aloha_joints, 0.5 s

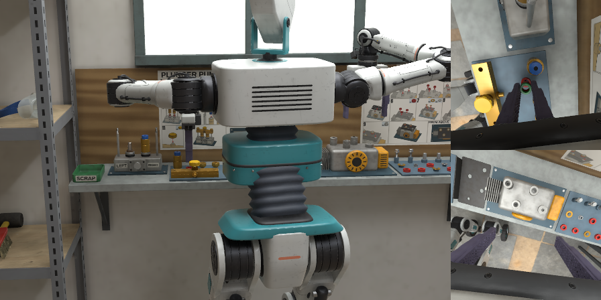R joints 13 100 7 122 -70 102 -147, 311 -401 221, 0 0 -100, 0 -100 0, 128. L joints 84 39 -89 94 -95 88 -43, 489 185 51, -1 0 -100, 99 -13 -1, 23. Torso joints 327. Base. Camera -1679 457 631, 95 -18 -25, -19 -98 -1
[1.466, 0.673, -1.557, 1.632, -1.650, 1.530, -0.742, 0.18, 0.230, 1.748, 0.125, 2.124, -1.230, 1.776, -2.562, 1.00, 0.327, 0.000, 0.000, 0.000]

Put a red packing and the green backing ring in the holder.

[1.430, 0.670, -1.573, 1.624, -1.683, 1.490, -0.744, 0.00, 0.230, 1.748, 0.125, 2.124, -1.230, 1.776, -2.562, 1.00, 0.327, 0.000, 0.000, 0.000]
